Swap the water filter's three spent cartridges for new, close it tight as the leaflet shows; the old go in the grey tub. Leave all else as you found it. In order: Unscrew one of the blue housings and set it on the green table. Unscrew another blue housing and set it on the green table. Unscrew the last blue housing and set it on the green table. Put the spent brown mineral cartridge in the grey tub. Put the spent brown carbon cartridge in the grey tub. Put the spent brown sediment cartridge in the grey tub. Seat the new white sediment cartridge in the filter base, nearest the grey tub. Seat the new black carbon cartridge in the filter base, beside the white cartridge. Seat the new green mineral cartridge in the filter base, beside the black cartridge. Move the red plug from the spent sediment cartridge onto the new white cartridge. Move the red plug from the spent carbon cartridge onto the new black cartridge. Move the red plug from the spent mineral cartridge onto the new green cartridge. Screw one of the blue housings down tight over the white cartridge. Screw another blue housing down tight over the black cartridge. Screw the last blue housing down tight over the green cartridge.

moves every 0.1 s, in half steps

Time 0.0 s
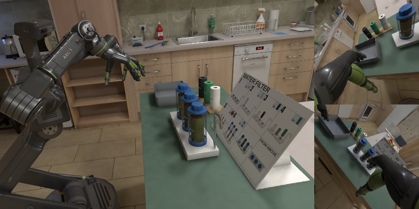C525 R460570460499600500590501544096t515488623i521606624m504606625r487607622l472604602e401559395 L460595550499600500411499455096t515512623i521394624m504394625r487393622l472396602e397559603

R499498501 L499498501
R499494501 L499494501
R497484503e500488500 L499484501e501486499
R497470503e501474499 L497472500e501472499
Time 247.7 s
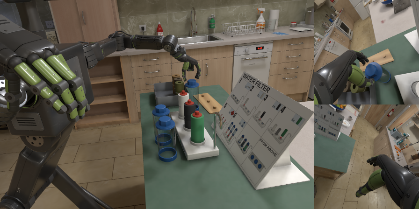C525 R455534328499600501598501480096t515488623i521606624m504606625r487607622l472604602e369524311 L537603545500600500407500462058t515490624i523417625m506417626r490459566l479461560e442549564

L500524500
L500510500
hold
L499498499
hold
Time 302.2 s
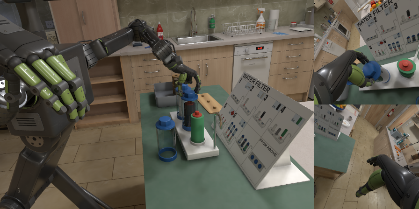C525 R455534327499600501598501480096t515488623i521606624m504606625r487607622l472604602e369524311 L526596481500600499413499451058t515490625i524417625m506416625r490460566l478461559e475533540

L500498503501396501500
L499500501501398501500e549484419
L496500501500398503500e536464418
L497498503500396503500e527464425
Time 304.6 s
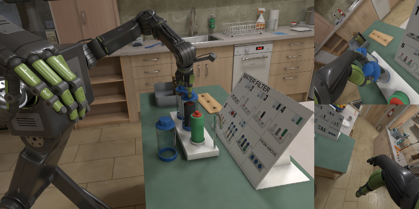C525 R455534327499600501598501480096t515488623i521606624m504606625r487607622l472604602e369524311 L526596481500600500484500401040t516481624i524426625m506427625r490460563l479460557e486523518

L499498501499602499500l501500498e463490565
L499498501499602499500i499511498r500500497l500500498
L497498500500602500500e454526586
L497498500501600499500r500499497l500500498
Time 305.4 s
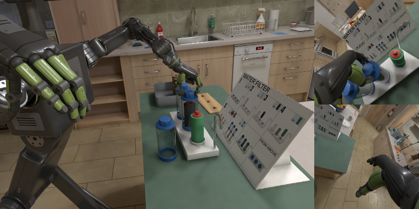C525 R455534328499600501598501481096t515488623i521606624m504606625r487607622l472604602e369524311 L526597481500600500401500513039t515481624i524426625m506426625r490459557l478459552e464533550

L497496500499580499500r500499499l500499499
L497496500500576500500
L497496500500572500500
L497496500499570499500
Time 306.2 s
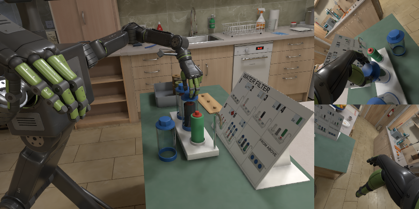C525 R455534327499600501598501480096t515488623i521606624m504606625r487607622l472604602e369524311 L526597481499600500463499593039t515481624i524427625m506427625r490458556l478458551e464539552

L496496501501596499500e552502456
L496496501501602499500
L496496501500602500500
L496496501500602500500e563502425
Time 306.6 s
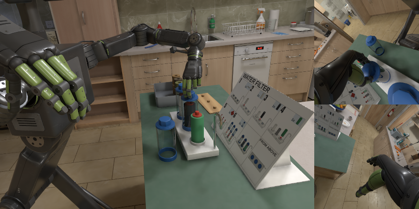C525 R455534327499600501598501480096t515488623i521606624m504606625r487607622l472604602e369524311 L526597481499600500542500591039t514481624i524427625m506427625r490458556l478458551e477540540

L494498503501602499500
L494498503501602499500e549496422
L496498504501602499500
L497498503501588499500
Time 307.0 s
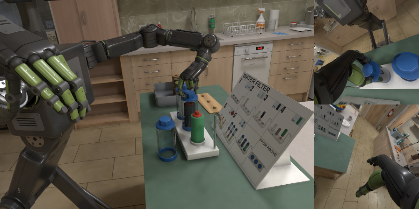C525 R455534327499600501598501480096t515488623i521606624m504606625r487607622l472604602e369524311 L526597481500600500594500535039t514482624i524428625m506427625r490458556l478458551e488540524

L497498503503566500500t503482497r500499499
L497496503503538500500e510492473
hold
L499498504500502500500
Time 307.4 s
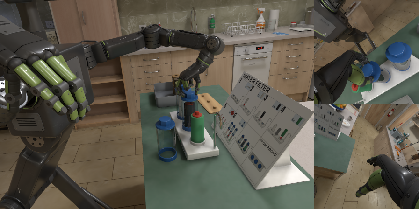C525 R455534327499600501598501481096t515488623i521606624m504606625r487607622l472604602e369524311 L526597480500600501600500504040t516482624i524428625m506428625r490457556l478458551e490539518

hold
hold
Lt501483497i499508498m501507498
Lt500492499i499504499m500503499
Lt500501500i500499500m500499500
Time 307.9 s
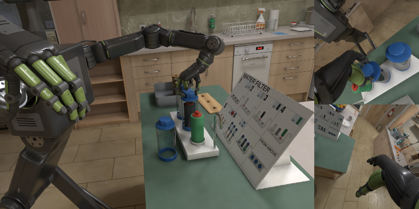C525 R455534327499600501598501480096t515488623i521606624m504606625r487607622l472604602e369524311 L526597481499600501600501504040t515482624i524427625m506428625r490457556l478458551e490539518

L496498504499494499500t500503500i500497500m500498500
L496496504499474499500t500504500i500496500m500496500
L499496504500452500500t501508500i500490500m500490500r500501502l500501501
L499498504500426500500i500492500r500502506l501502505e478500545
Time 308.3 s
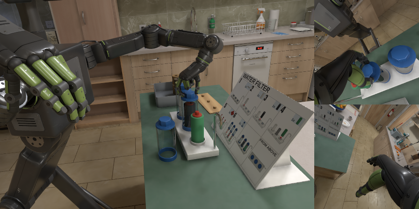C525 R455534327499600501598501481096t515488623i521606624m504606625r487607622l472604602e369524311 L526597481500600500599500517047t515486624i524424625m506424625r490457556l478458551e489540521

L499498501499408499500t500503500r500501505l500501503
L499496501497400500500r500501503l501502505
L497496503497398500500m501500500r500502504l501501504e448502578
L497496503497398500500l501501504
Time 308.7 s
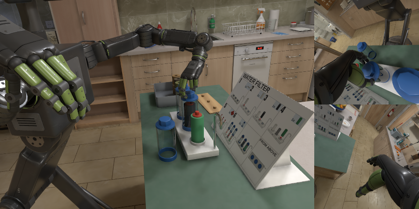C525 R455534327499600501598501481096t515488623i521606624m504606625r487607622l472604602e369524311 L526597481500600501558499582059t515490624i524417625m506417625r490459562l479461557e480540536

L499498501497396500500l500500502e434494572
L500498500499396499500r500500502l500500501
L499496499499400499500
L499496499497410500500e449492540
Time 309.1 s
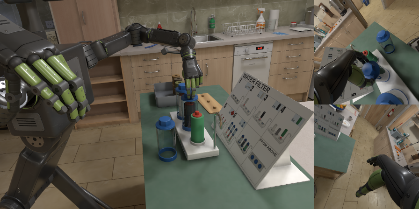C525 R455534327499600501598501481096t515488623i521606624m504606625r487607622l472604602e369524311 L526597481500600502484498599058t515490624i524417625m507417625r490461565l479461559e466539550

L497498500497420500500r500499501
L499498499499424499500
L499498499499428499500
L499498499499430501500e492500506
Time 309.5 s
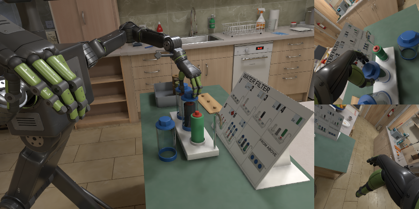C525 R455534327499600501598501480096t515488623i521606624m504606625r487607622l472604602e369524311 L526597481500600501432499574058t515490624i524417625m507417625r490460566l479461559e460537554

L497500500499428501500e503514500
L499500501500422500500
L501498501500416500500
L503498500500410500500
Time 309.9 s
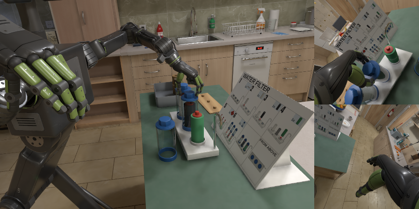C525 R455534328499600501598501480096t515488623i521606624m504606625r487607622l472604602e369524311 L526597481499600500403499524058t515490624i524417625m507417625r490460566l479461559e462538553

L501498501500402500500
L501500501500398500500
L500500500500398503500e568474423
L499500501500396503500
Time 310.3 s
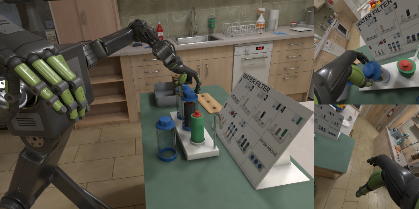C525 R455534327499600501598501480096t515488623i521606624m504606625r487607622l472604602e369524311 L526597481500600499412499452058t515490624i524417625m507417625r490460566l479461559e476533540

L500498503501396501500
L497500503500398503500e548484421
L496500501501398504500e536466421
L497496503500396503500e529468422
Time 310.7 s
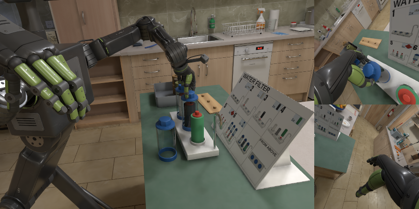C525 R455534327499600501598501480096t515488623i521606624m504606625r487607622l472604602e369524311 L526597481500600499472499404058t515490625i524417625m507417625r490460566l479461559e486529523

L499498501500400503500e520474435
L497498503500418500500e513480450
L497496503500440500500
L497498503500468500500
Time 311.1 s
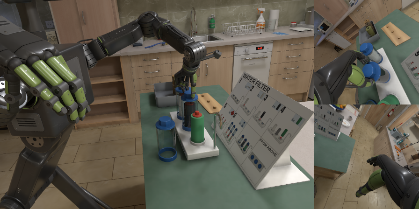C525 R455534327499600501598501481096t515488623i521606624m504606625r487607622l472604602e369524311 L526596481500600500533500406058t515490624i524417625m507417625r490460566l479461559e489526513

L497500503500490500500
L499498501
L499498501499500501500
hold
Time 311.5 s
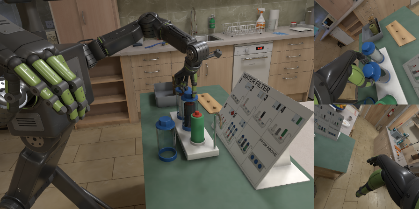C525 R455534327499600501598501480096t515488623i521606624m504606625r487607622l472604602e369524311 L526596481500600500538500407058t515490624i524417625m507417625r490460566l479461559e489526512

Lt500495500i500505500m500505500
L499500501
L500500500i500505500m500505500
L500500500500502500500t500496500i500505500m500505500
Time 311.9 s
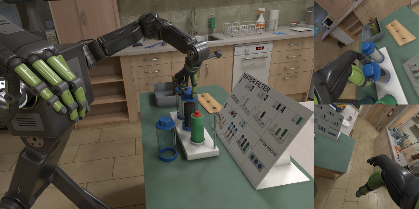C525 R455534327499600501598501480096t515488623i521606624m504606625r487607622l472604602e369524311 L526597481500600499538500407050t515486625i524422625m507421625r490460566l479461559e489526512

Lt500496500i500505500m500505500
L497498503500502500500t500496500i500505500m500505500
Lt500496500i500505500m500505500
L500498503500502500500t500498500i500501500m500501500
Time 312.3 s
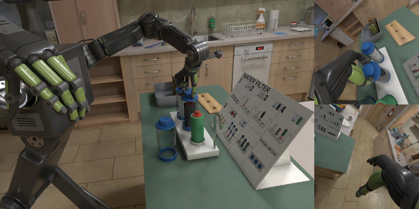C525 R455534327499600501598501480096t515488623i521606624m504606625r487607622l472604602e369524311 L526597481500600500536500407042t516484625i524426625m507426625r490460566l479461559e489526512

L500498503500504500500t500491499i499503500m500503499r500500498l500500499
L499500501500522500500t501484497i499506499m499506498r500500497l500500497
L499500501501544499500t501482496i499508498m499508497l501500497
L497498503500570497500t500481496i499510498m500510497r500500497e485480524
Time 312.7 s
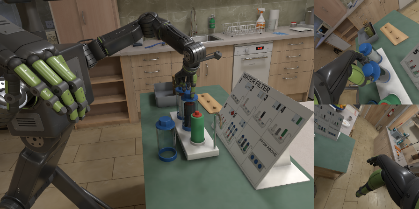C525 R455534327499600501598501481096t515488623i521606624m504606625r487607622l472604602e369524311 L526597481499600500525500403040t516482624i524427626m506427625r490460564l479461557e489525513

L499498504499592499500r500500497l501499498
L499498504500600500500l500500498
L499498501500600500500m500509498r500500497l500500498e468490558
L499498501500602500500l500500498e462506572
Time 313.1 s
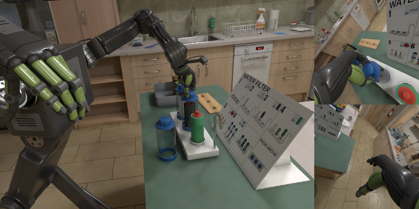C525 R455534327499600501598501480096t515488623i521606624m504606625r487607622l472604602e369524311 L526597481499600500450499414040t516482624i524427625m506427625r491460560l479461555e483522524

L499498501501602499500r499500497l500499498
L497498500500600497500
L496498501499600499500
L496498501499602499500r500499499l500499499e434556587
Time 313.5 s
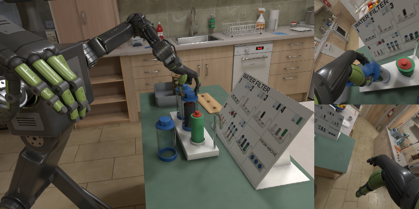C525 R455534327499600501598501481096t515488623i521606624m504606625r487607622l472604602e369524311 L526597481499600501404500473040t516481624i524427625m506427625r490460558l478460553e472528542

L496498501499602499500
L496498501499592499500
L497496500499580499500t499483497m500510497r500499499l500499499
L497496500500574500500
